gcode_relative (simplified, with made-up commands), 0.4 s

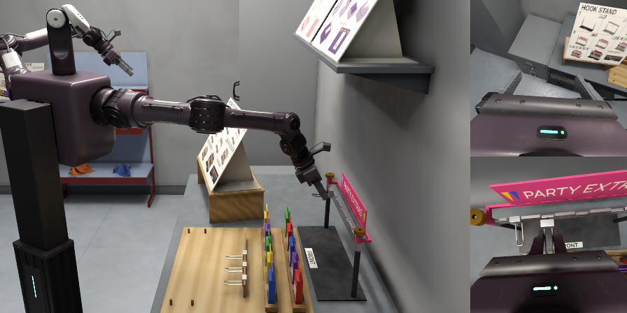R 414 -757 203, 27 -45 -85, -86 -51 0, 18. L 588 219 510, 48 -50 -72, -72 -69 0, 110. Base. Camera -929 -1208 827, 81 48 -33, 51 -86 0

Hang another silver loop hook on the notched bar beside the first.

T1 G91 G1 X0.8 Y-0.6 Z0.9 A0.0 B0.0 C0.0 S10.3
T2 G91 G1 X-0.4 Y0.3 Z0.1
